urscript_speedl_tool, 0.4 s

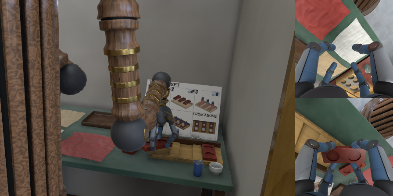R 74 540 1136, -1 100 0, -96 -1 29, 79, tips 0 -50 178, 48 -2 178, -2 49 178, -50 2 178. L -470 418 1273, 1 100 0, -16 0 -99, 79, tips 0 50 179, 49 0 179, 0 -49 179, -49 0 179. Base. Camera 617, 2 28 96, 100 -6 0

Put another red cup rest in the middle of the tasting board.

speedl(in_tool([-0.057, -0.076, -0.001, 0.00, -0.01, -0.53]), a=5) # right
rq_move(172) # right
set_thumb([0.000, 0.000, 0.000]) # right
set_index([0.000, 0.000, 0.000]) # right
set_middle([0.000, 0.000, 0.000]) # right
set_ring([0.000, 0.000, 0.000]) # right
speedl(in_tool([0.000, 0.000, 0.000, 0.00, 0.00, 0.00]), a=5) # left
rq_move(151) # left
set_thumb([0.000, 0.000, 0.000]) # left
set_index([0.000, 0.000, 0.000]) # left
set_middle([0.000, 0.000, 0.000]) # left
set_ring([0.000, 0.000, 0.000]) # left
set_base([0.000, 0.000, 0.000])
